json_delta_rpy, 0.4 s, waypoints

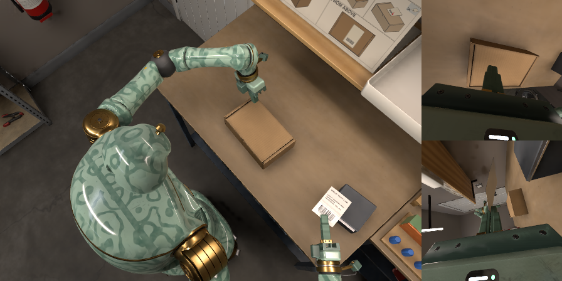R 414 -376 164, 66 75 0, -2 1 -100, 0. L 542 75 150, -1 -26 -96, -5 -96 26, 0. Base. Camera 161 -331 1225, 14 34 -93, 76 -64 -12

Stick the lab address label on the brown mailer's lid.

{"right": {"position": {"x": 40.8, "y": 138.2, "z": -0.4}, "rotation": {"roll": 0.0, "pitch": 1.2, "yaw": -2.3}}, "left": {"position": {"x": 0.1, "y": 0.0, "z": 0.0}}, "base": {"forward": -0.1, "left": 0.0, "turn_left": 0.0}}
